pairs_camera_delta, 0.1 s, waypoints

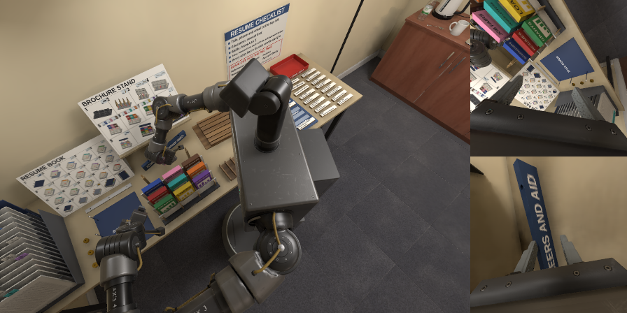R -405 -29 1317, -26 -14 95, 62 74 28, 46. L -375 247 824, -37 6 93, -33 93 -19, 98. Base. Camera 1184, -3 -49 -87

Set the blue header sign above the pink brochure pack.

R: position x=-21 y=-12 z=+14 rotation rx=-0.3 ry=+0.1 rz=+0.1 | L: position x=+1 y=+0 z=-1 | base forward=+0 left=+0 turn_left=+0.0
